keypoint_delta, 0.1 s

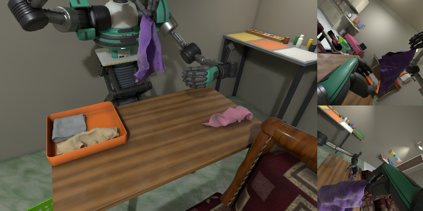R -34 102 687, 22 97 -13, 97 -21 13, 0, tips 15 42 123, 20 55 125, 4 55 125, -13 50 121, -27 52 110. L 115 330 729, -98 2 18, 18 3 98, 34, tips 15 -22 124, 21 -71 126, 4 -71 125, -13 -71 122, -28 -74 109. Base. Camera 541, 0 56 83, 100 -1 0

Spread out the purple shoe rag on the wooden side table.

R494503499501502507508500515t501508497i500492497m500499500r500501500l500500500 L491499489505491511500492521t500499500i500500500m500500500r500500500l500500500 B500500500
